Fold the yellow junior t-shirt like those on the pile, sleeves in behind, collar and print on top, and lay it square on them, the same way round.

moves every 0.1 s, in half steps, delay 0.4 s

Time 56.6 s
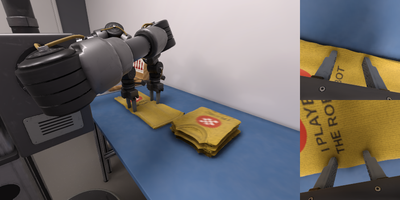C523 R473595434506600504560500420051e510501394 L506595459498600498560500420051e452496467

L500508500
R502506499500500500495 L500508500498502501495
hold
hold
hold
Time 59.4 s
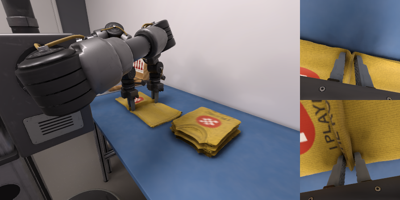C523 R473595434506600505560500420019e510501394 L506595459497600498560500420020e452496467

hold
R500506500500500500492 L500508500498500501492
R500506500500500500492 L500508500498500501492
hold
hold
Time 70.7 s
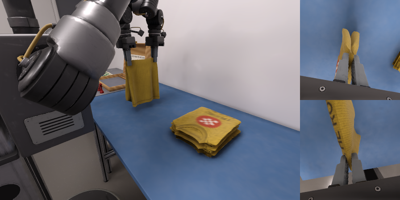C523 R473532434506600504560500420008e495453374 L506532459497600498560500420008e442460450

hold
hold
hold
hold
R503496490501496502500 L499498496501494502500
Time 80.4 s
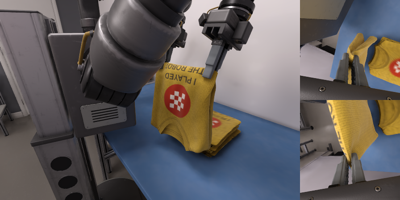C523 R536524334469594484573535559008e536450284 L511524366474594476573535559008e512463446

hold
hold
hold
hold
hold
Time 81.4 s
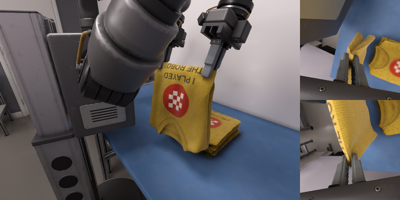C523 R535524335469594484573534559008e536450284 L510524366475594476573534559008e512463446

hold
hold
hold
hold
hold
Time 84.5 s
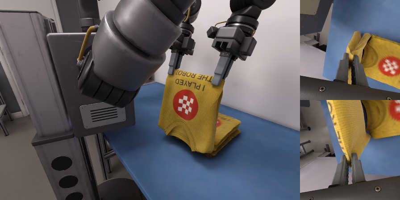C523 R545531343469594484573535559008e543450295 L520531375475594476573535558008e515468452

R522508518 L522508518500500500500
R522512518499500502500 L522512518499500502500
R522514518 L522514518
R522516518 L522516518499500502500
R522518518499500502500 L522516518
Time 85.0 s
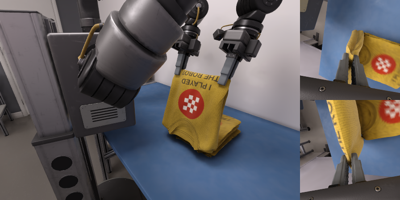C523 R553533348468593483573536558008e546450303 L527533381474593475573536558008e515468455

R520518516 L520518516499500502500
R522520518 L522520518
R522520518497500501500 L522520518497500501500
R522520518 L520522516
R520520516 L520520516499500502500
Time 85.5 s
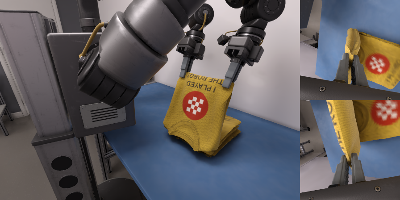C523 R558537353466592482572538558008e550453310 L533537385473593474573537558008e516471457

R520520516 L520520516
R519520515 L520520514e502504501
R519520515499500502500 L519522515
R519522515 L519520515
R520522516 L520522516
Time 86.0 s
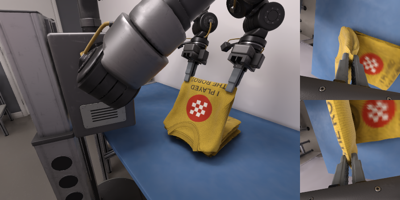C523 R564542357466592481572539558008e553456318 L538542390472592473572539557008e518474459

R519522515 L519522515499500502500
R519522515 L519524515
R519524515 L517524514
R519524515 L519522515
R517522514 L517522514
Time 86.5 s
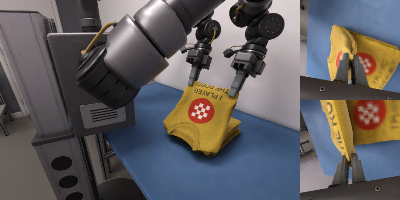C523 R569548361465591480572540557008e557460325 L543548393471592473572539557008e519476459

R518524513500500500500 L517524514
R518524513 L517524514
R515522513499500502500 L517522514499500502500
R515522513 L515522513
R515524513 L515524513
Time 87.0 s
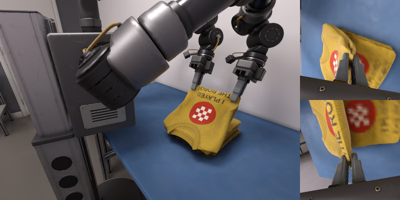C523 R574554365465591480572540557008e559465331 L548554397471592472572540557008e520480459

R515522513 L515524513
R515522513 L515522510
R515522510 L514522512
R515522510499500502500 L514522512497500501500
R512522511 L514522512
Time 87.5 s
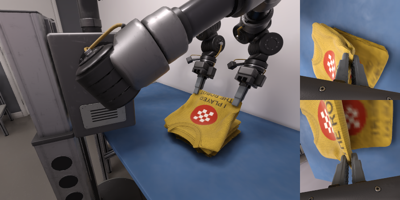C523 R578560368464591480571541557008e562470338 L552560401470591472571541557008e522484459

R514522512 L514520512
R512520511 L513520509
R512518508 L512520508
R512518508 L512518508
R510518510 L510518510
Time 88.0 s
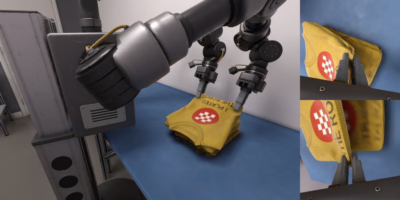C523 R582566371463591479571542557008e563475344 L556566404470591471571542556008e524488459

R510518510 L510516510
R509516508 L509516508
R508516506 L510516507
R510514507 L508516506
R508514506 L508514506
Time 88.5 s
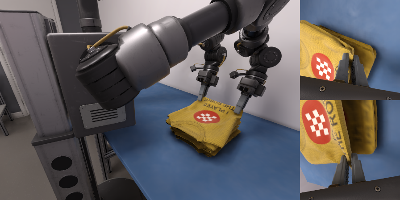C523 R585571374463591479571542557008e564480348 L559571406470591471571542556008e525491458

R507512507 L508512506
R505512506 L505512506
R507510505 L505510506
R505506503
L502502501
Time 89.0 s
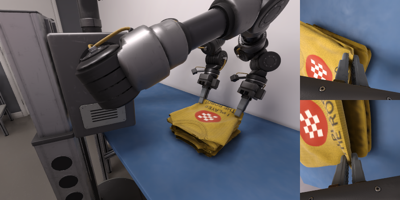C523 R587575375463591479571542557008e564484352 L561575408470591471571542556008e526494457

hold
hold
hold
R500500500499502502509 L501500498501500503510
R502500501499502502514 L503500499501500503515
hold
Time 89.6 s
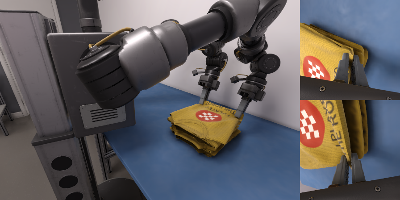C523 R588577377463591479571542557008e565486354 L562577409470591471571542556008e526495456

R504500501500500500513 L503498502500500500518
R503498502 L503498502
R503498502500500500505 L503496502500500500505
R505494503501500498500 L505494503501500498500
R507492505502500497505 L507492505502500497504
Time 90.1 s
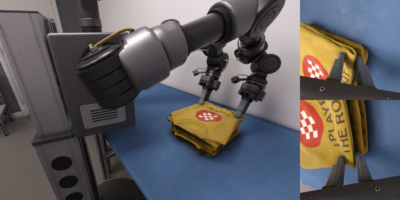C523 R588577377462590479571543556026e564487355 L563577409469590471571543557027e527495455

R507486505503500495500 L508488506503500495500
R507484505505500493504 L507484505505500493505
R505482506505500493500 L505482503506500492500
R505482503506500492504 L504482505507500493504
R502482504506500492500e504486469 L504482505507500493500
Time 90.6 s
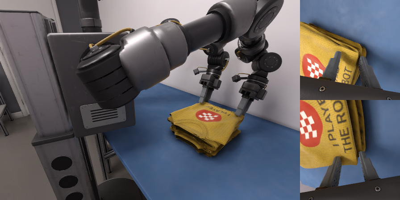C523 R590575378464591480571541557036e564487355 L564575410470591472571541557036e526494454

R503480502508500491504 L503480502507500490503
R502480501508500491500 L502478501507500490500e489470505
R502476501508500488504 L502476501508500488504
R502476501509500487500 L502474501511500488500
R500476500510500490500 L500476500510500490503
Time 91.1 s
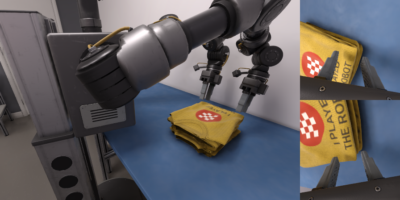C523 R591571379469594484574534558044e565483350 L565571411475594476573534559045e525490454

R500474500510500490500 L498476499508500488500
R498474499510500490505 L498474499508500488500
R494472498508500488500 L495472497507500490500
R492470494507500490500 L492472494508500491505
R492468494508500491500 L492470494508500491500
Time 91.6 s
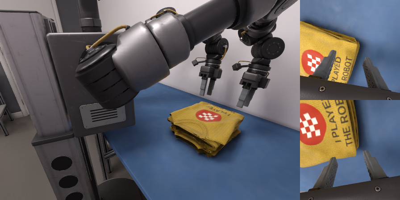C523 R591565379479597492576521561052e565477339 L566565411485598485576521561055e523482454

R492472494508500491500 L490472493508500491500
R493482495 L493482495505500493500
R497494498501500498503
L502498501
hold
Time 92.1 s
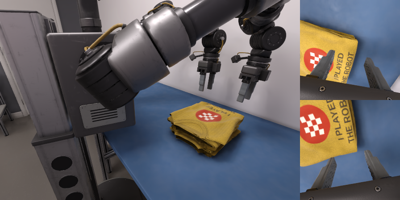C523 R590558378488599500578510562057e564471328 L565558410494599492578510562060e519476454

hold
hold
hold
hold
hold
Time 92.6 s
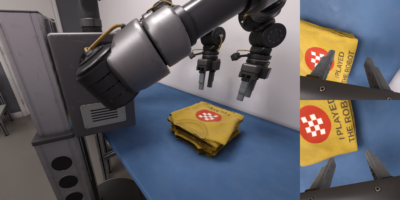C523 R590556378490599501578508562060e563470325 L564556409496600493578507562060e518474454

R501490498501500498505 L498490503501502498505
R501480496499500497512 L493480507503502499512
R497470493499500494500 L488470511503502499500
R496470492499500494507 L485470511504504498513
R496468492501500496500 L483466515
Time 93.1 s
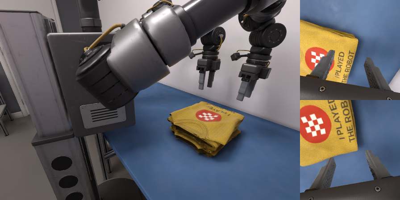C523 R590556377490599501578508562060e563470325 L564556409496600493578507562060e518474454

R497466491501500496507 L480466515504504498507
R495464489499500494500 L476464517504506498500
R492464487499500494506 L475464519504506498505e472466512
R489462488499500494500 L472464522504504498500
R490462486499500494505 L468466524504504498505
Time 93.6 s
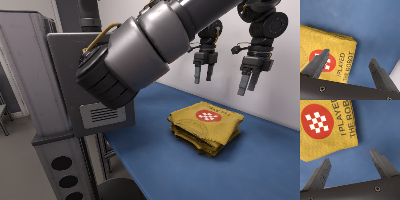C523 R589549376494600501578504562085e561466323 L561548412498600496580504560086e515468455

R490462483499500494500 L463466525503506499500
R486462481499500497504 L461468529503508499504e463466528
R484462481 L457470531502508501500e460466530
R480464479500500500503 L452470530500508500504e459470538
R479464478 L448470532500508500500
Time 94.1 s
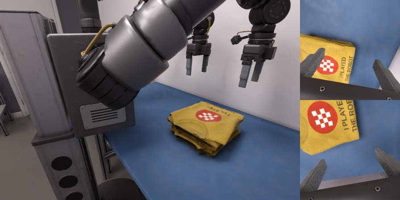C523 R587540372499600500579500562097e556460319 L553539418500600499582500557097e508460460

R477466477500500500503 L446472536500508500500
R475468476e472474478 L445474537500506500500
R477468474e465468481 L443476536499506502504
R475470473e467472477 L441478537501506503500
R475472476 L443482536502506501500
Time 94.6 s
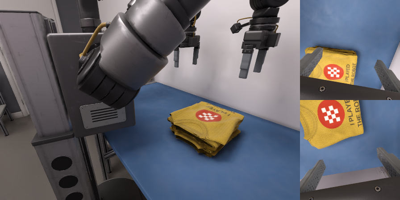C523 R583530367500600501579499562107e551454313 L542532426501600500586499551105e498453469

R475476476 L447484534500506500500
R477478477 L448486532500506500500
R479480481 L452488530502506501500
R481484482 L457490526
R489490488 L474494516499502502500
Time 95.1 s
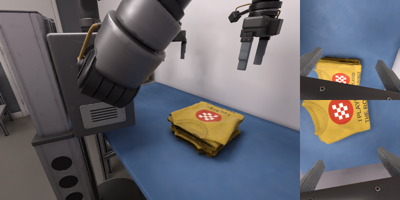C523 R576522360501600500579499562107e544448306 L527526435501600500589499546109e486449482

hold
hold
hold
hold
hold
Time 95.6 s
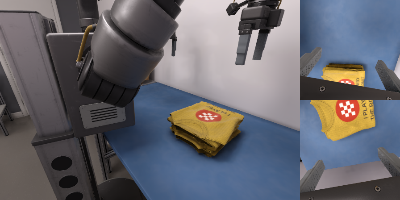C523 R572518356501600500579499562107e540446300 L517524441501600500591500543109e477448490

hold
hold
hold
hold
hold
